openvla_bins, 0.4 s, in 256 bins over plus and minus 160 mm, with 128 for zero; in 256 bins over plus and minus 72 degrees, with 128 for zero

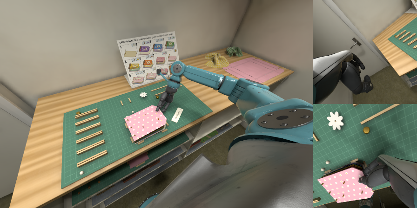R 10 31 571, -58 78 -24, 26 46 85, 0, tips 16 40 124, 21 52 126, 4 53 125. L -498 191 43, 1 68 73, 60 58 -55, 13, tips 17 -27 107, 17 -67 108, 6 -44 74. Base. Head -37 47. Camera 494, 0 -68 -73

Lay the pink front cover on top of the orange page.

129 126 128 128 128 128 0 123 99 142 130 149 139 127 136 132 128 128 128 128 128 128 35 128 128 128 128 128 128 128 128 128 128 128 128 128 128
